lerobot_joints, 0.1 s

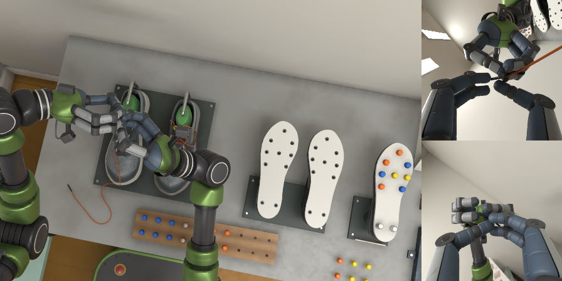R joints -6 19 95 132 -74 52, 616 25 512, 44 85 28, 65 -8 -76, 0, tips 0 -5 130, 12 4 132, -12 3 131. L joints 1 36 106 50 -98 -83, 623 6 539, 0 -100 -2, 65 1 -76, 4, tips 0 12 129, 12 -10 130, -12 -9 130. Torso joints 674. Base. Camera 489 -206 1452, 13 4 -99, 19 -98 -1
{"right_j1.pos": -5.9, "right_j2.pos": 18.5, "right_j3.pos": 95.5, "right_j4.pos": 132.3, "right_j5.pos": -73.9, "right_j6.pos": 52.0, "right_grip.pos": 0, "right_thumb_x.pos": 0.0, "right_thumb_y.pos": -4.5, "right_thumb_z.pos": 129.5, "right_index_x.pos": 11.5, "right_index_y.pos": 4.1, "right_index_z.pos": 132.2, "right_middle_x.pos": -11.5, "right_middle_y.pos": 2.7, "right_middle_z.pos": 131.0, "left_j1.pos": 0.9, "left_j2.pos": 35.9, "left_j3.pos": 105.7, "left_j4.pos": 50.4, "left_j5.pos": -98.0, "left_j6.pos": -82.6, "left_grip.pos": 3, "left_thumb_x.pos": 0.0, "left_thumb_y.pos": 11.6, "left_thumb_z.pos": 129.3, "left_index_x.pos": 11.5, "left_index_y.pos": -10.0, "left_index_z.pos": 130.3, "left_middle_x.pos": -11.5, "left_middle_y.pos": -9.3, "left_middle_z.pos": 130.4, "t1.pos": 673.7, "forward.pos": 0.0, "left.pos": 0.0, "turn_left.pos": 0.0}

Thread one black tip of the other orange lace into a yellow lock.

{"right_j1.pos": -4.5, "right_j2.pos": 18.3, "right_j3.pos": 95.7, "right_j4.pos": 130.8, "right_j5.pos": -75.1, "right_j6.pos": 53.3, "right_grip.pos": 0, "right_thumb_x.pos": 0.0, "right_thumb_y.pos": -0.9, "right_thumb_z.pos": 127.4, "right_index_x.pos": 11.5, "right_index_y.pos": 0.0, "right_index_z.pos": 129.2, "right_middle_x.pos": -11.5, "right_middle_y.pos": -0.8, "right_middle_z.pos": 128.9, "left_j1.pos": 2.7, "left_j2.pos": 35.9, "left_j3.pos": 105.7, "left_j4.pos": 51.4, "left_j5.pos": -99.0, "left_j6.pos": -83.3, "left_grip.pos": 4, "left_thumb_x.pos": 0.0, "left_thumb_y.pos": 12.2, "left_thumb_z.pos": 129.5, "left_index_x.pos": 11.5, "left_index_y.pos": -10.4, "left_index_z.pos": 130.3, "left_middle_x.pos": -11.5, "left_middle_y.pos": -9.5, "left_middle_z.pos": 130.3, "t1.pos": 673.7, "forward.pos": 0.0, "left.pos": 0.0, "turn_left.pos": 0.0}
